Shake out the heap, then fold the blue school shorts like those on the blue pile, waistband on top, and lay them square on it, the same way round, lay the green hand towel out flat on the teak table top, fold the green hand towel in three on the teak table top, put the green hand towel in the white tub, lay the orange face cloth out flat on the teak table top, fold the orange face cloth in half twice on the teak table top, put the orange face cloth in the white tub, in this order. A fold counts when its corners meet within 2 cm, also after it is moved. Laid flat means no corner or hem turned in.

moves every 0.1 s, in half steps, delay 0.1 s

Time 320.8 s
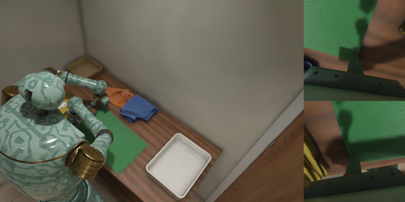C548 R414808458493599492579500438000e467756410 L449810502502600503421500562000e378734497

R500474500500502498524 L500468498500500500524
R500462498 L499456496
R499456496500500498518 L497448492500500498518
R503454495 L497442492499500496500
R503454493497500496517 L497442490497500496517
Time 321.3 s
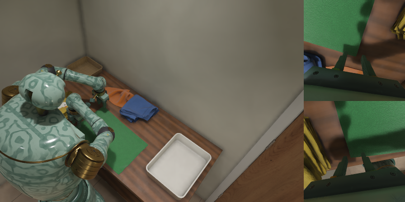C548 R415798458494600492578499438042e470753413 L449798501504600503421501562042e375728500

R503454491495500497500 L496444488497500496500
R503458491495500497511 L496448488497500496511
R503464491 L496454488497500496500
R503472491498500498500 L497464490
R503484493 L499478494500500498500
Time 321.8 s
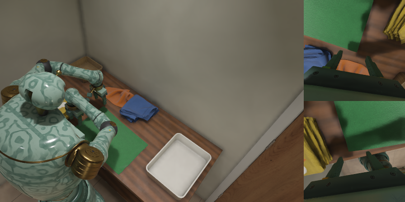C548 R416788456497599489578495438070e473746417 L448785498507600501421505562070e372722502

hold
hold
hold
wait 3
R498512500502500498495 L503518506500500500495
R495528505502498498487 L506538511498500502487
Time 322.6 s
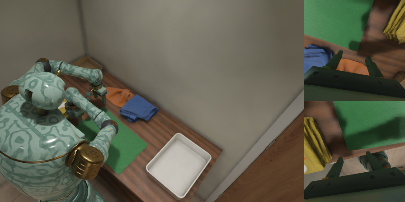C548 R416788456498599489578495438070e473746417 L448784498508600501421506561070e372722502

R495540507504498497500 L506552513
R495548505504500497494e477532481 L508560513498502500494
R494552503504500497500 L508564511
R496552501502498498497 L505564507500500500497
R498548500 L503556506
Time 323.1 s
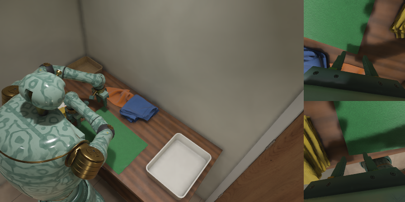C548 R414800457500600491579494438048e467753413 L450800501506600499422506562048e376731499

R498540500 L503544504
R498524500 L502526500
hold
hold
hold
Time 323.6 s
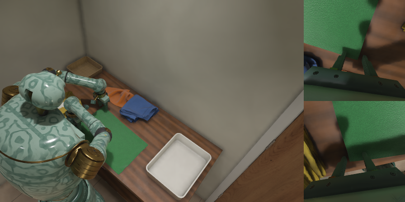C548 R414807457500600491579494439048e465755412 L450808502506600499422506562048e377734497

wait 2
R500502498 L500502500
R500504498 L500504500
R502504498 L500506498
R500504498 L500506498
R500504498 L500504500
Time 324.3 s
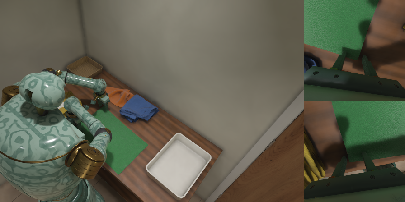C548 R414808457500600491579494439048e466755411 L450809502506600499422506562048e377735497

R500504500500500500494 L500504500500500500494
R502506498 L504504497
R505506495500500500490 L505506495500500500494
L505506495
R507504495500500500491 L505506495500500500490
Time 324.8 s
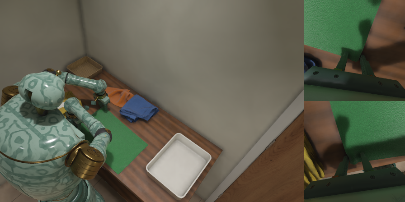C548 R414809457500600491579494439036e466756411 L451810502506600499422506562036e378736497

R509504493 L507504493500500500490
R507504495500502500497 L505504495500500502497
R507504495 L505504495
R507504495500500500492 L503506495502500500493
R507504495 L505504495
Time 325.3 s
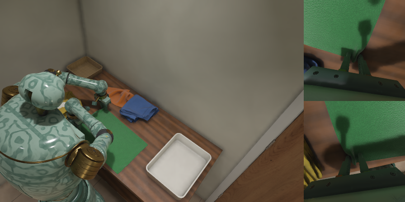C548 R416809455501600491578494438017e468756410 L452810500506600499422506562017e379736496

R505504495500500500496 L505504495500500500495
R507504495 L507506493
R507504495500500500494 L505504493500500500494
R507504495500500500494 L505504493500500500494
R507504495 L505506495
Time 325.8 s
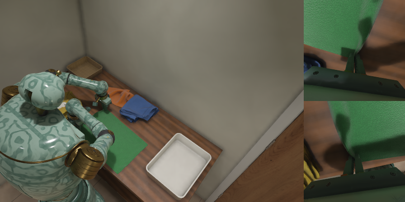C548 R417809454501600492579495438006e470757409 L454810499507600500422506562005e380736496

L503504495
hold
R502504500498500500490 L500506498500500502490
hold
hold
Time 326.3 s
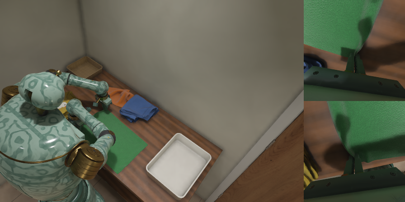C548 R418809454500600491579494438005e471757409 L454810499506600500422505562004e381736496

R505494495 L503492495
R511482490500500502500 L507480491500500500500
R512472486 L510470488
R514466484 L512466486502498498500
R514464484498500502500 L514462486
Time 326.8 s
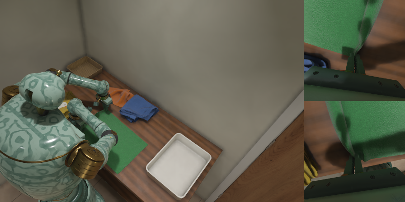C548 R420804452499600491578495438004e476756409 L456805497506600500422505562004e382733497

R518464483 L516462483502500500500
R519462481501500504500 L519460481504500501500
R521460479503500506500 L523458476507500503500
R525458476503500506500 L526458474507500505500
R528458473501500508500 L526462474507500505500
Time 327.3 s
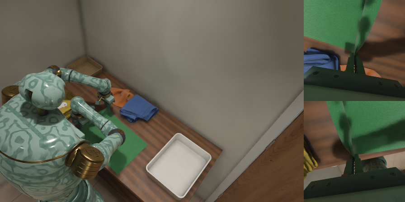C548 R426794447496600493578499438004e487751409 L461794492506600504421502562004e388728497

R530462469501498508500 L530464469507500505500
R533466467503498510500e551496474 L533466465509500505500
R537472462503500510500e552504466 L537470462511500504500
R540476460503500510500e555506459 L540476460511500506500
R542486459504500512500e553512448 L542484457511500506500
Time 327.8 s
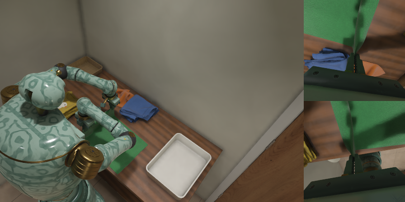C548 R435785437488599496579507439004e502750401 L470785483502599512421494561004e402721494

R540496458504500514500e547520434 L540494458513502506500
R540508456504498514500e539530421 L540506458513502508500
R540518458504498514500e531538412 L540518458513500508500
R539526462506500511500 L537524462513500506500
R533530467505500509500 L533528467513502506500
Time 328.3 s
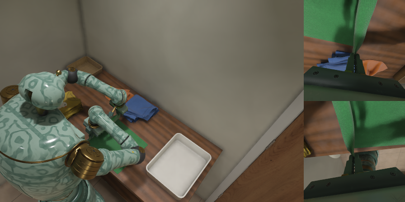C548 R446786426476597500577519440004e512759380 L482787471495597524422481560004e419721482

R528534472505500509500 L528532472511502506500
R524538474505500509500 L525538476509502507500
R521540477505500507500 L521538479507500505500
R517538481505500507500e486524433 L517538481507500505500
R514536486503500508500e483522440 L514536486507502505500
